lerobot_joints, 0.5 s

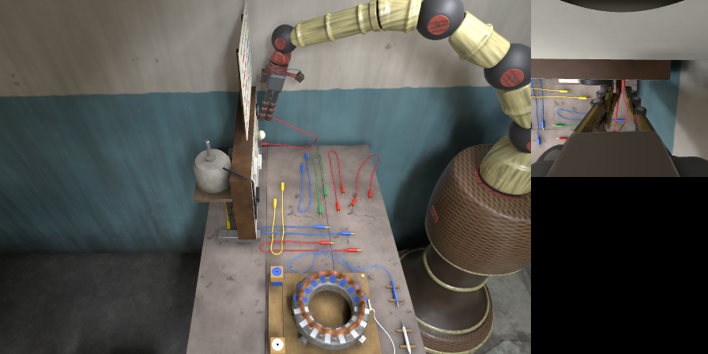R joints 19 38 14 60 6 56 -26, 801 -245 222, 24 1 -97, 5 -100 0, 22. Torso joints 231. Base. Camera 763 782 984, 3 -68 -73, -100 -1 -3
{"j1.pos": 19.5, "j2.pos": 38.0, "j3.pos": 13.6, "j4.pos": 59.5, "j5.pos": 6.4, "j6.pos": 55.6, "j7.pos": -25.5, "grip.pos": 16, "t1.pos": 231.4, "forward.pos": 0.0, "left.pos": 0.0, "turn_left.pos": 0.0}

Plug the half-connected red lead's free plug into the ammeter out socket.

{"j1.pos": 19.6, "j2.pos": 35.3, "j3.pos": 14.2, "j4.pos": 61.8, "j5.pos": 6.7, "j6.pos": 55.0, "j7.pos": -25.0, "grip.pos": 16, "t1.pos": 231.4, "forward.pos": -0.1, "left.pos": 0.0, "turn_left.pos": 0.0}
